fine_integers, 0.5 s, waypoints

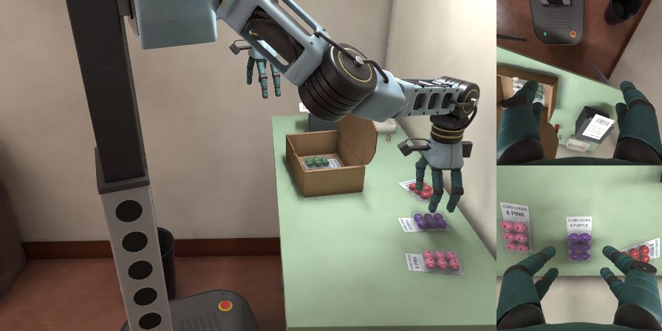R 515 -317 78, 0 0 -100, 33 95 0, 65, tips 19 -41 131, 19 41 131, -19 41 131, -19 -41 131. L 310 182 197, 0 -1 -100, -1 100 -1, 112, tips 19 66 131, 19 -66 131, -19 -66 131, -19 66 131. Base. Camera -101 -964 600, 26 84 -48, 95 -32 -4
51456,-31669,7822,-5201,-30972,-55,6539,1857,-4073,13104,1857,4087,13118,-1857,4088,13101,-1857,-4100,13123,31013,18200,19680,105,-31399,94,11170,1857,6607,13107,1857,-6602,13107,-1857,-6600,13108,-1857,6608,13105,0,0,0

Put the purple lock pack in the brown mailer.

51397,-31632,5844,-5204,-30970,-56,6569,1857,-4076,13099,1857,4139,13115,-1857,4140,13098,-1857,-4134,13123,31028,18182,19682,104,-31406,72,11170,1857,6610,13104,1857,-6606,13105,-1857,-6607,13105,-1857,6614,13102,11,-1,-1
